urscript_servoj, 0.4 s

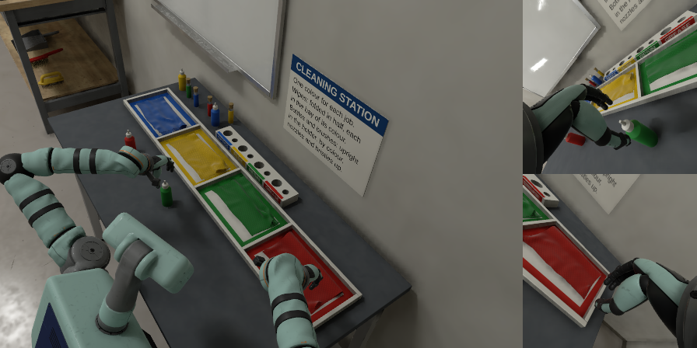R joints 169 73 -120 117 -109 73 -125, 578 -146 152, 4 3 -100, 100 -1 4, 27, tips 13 19 104, 18 59 105, 3 59 105. L joints 91 134 -50 135 102 -79 93, 483 423 123, 15 9 -99, -86 -48 -17, 59, tips 13 -3 104, 18 -75 105, 4 -75 105. Torso joints 43. Base. Camera 108 -506 1066, 47 56 -68, 80 -59 7
servoj([2.9491, 1.2819, -2.0962, 2.0419, -1.9013, 1.2773, -2.1893]) # right
rq_move(169) # right
set_thumb([0.013, 0.019, 0.104]) # right
set_index([0.018, 0.059, 0.105]) # right
set_middle([0.003, 0.059, 0.105]) # right
servoj([1.5815, 2.3344, -0.8668, 2.3499, 1.7859, -1.3711, 1.6193]) # left
rq_move(67) # left
set_thumb([0.013, -0.003, 0.104]) # left
set_index([0.018, -0.075, 0.105]) # left
set_middle([0.004, -0.075, 0.105]) # left
set_torso([0.043])
set_base([0.000, 0.000, 0.0000])

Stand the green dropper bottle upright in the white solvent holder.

rq_move(170) # right
servoj([1.5239, 2.3296, -0.9954, 2.4260, 1.5575, -1.2393, 1.7157]) # left
set_base([0.000, 0.000, -0.0002])
